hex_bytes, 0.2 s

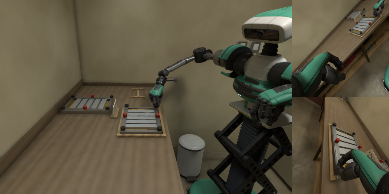R 92 525 1138, 2 100 0, -50 0 -87, 0, tips 20 44 120, 23 54 124, 8 61 126, -10 40 60, -21 40 54. L 385 288 522, 1 100 1, 98 -1 -22, 16, tips 15 -31 125, 23 -61 126, 7 -62 126, -10 -40 66, -21 -39 59. Base. Camera 573, 1 38 93, 100 -3 0

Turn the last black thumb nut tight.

8088027FB803801924FFF7F87E181380781180980280D80C8018067EF7FD8097F07FE7FC801800800800D6380080080080080080080080080080080080080080080080D7FD801
